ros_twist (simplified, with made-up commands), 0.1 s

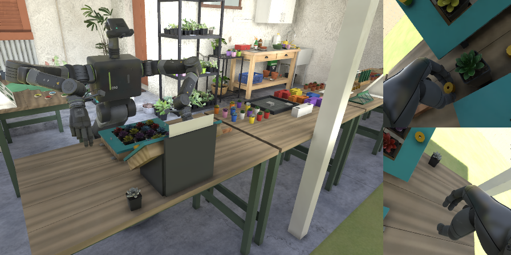R 559 -345 148, 0 0 -100, 98 -18 0, 39, tips 15 21 124, 24 74 125, 6 74 125, -10 40 65, -22 39 59. L 607 149 17, 0 0 -100, -100 0 0, 20, tips 15 -28 125, 24 -64 126, 6 -64 126, -10 -40 66, -22 -39 60. Base. Camera 1520 -559 627, -72 56 -41, 61 80 3

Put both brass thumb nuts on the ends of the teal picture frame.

right_twist: {linear: {x: 0.025, y: 0.225, z: -0.050}, angular: {x: -0.01, y: 0.01, z: -0.57}}
right_gripper: {position: 0.035}
right_thumb: {thumb_x: 0.000, thumb_y: 0.000, thumb_z: 0.000}
right_index: {index_x: 0.000, index_y: 0.000, index_z: 0.000}
right_middle: {middle_x: 0.000, middle_y: 0.011, middle_z: -0.005}
right_ring: {ring_x: 0.000, ring_y: 0.000, ring_z: 0.000}
right_little: {little_x: 0.000, little_y: 0.000, little_z: 0.000}
left_twist: {linear: {x: 0.000, y: 0.000, z: 0.000}, angular: {x: 0.00, y: 0.00, z: 0.00}}
left_gripper: {position: 0.005}
left_thumb: {thumb_x: 0.001, thumb_y: 0.016, thumb_z: -0.006}
left_index: {index_x: 0.000, index_y: 0.019, index_z: -0.008}
left_middle: {middle_x: 0.001, middle_y: -0.047, middle_z: -0.006}
left_ring: {ring_x: 0.000, ring_y: 0.000, ring_z: 0.000}
left_little: {little_x: 0.000, little_y: 0.000, little_z: 0.000}
cmd_vel: {linear: {x: 0.000, y: 0.000}, angular: {z: 0.00}}
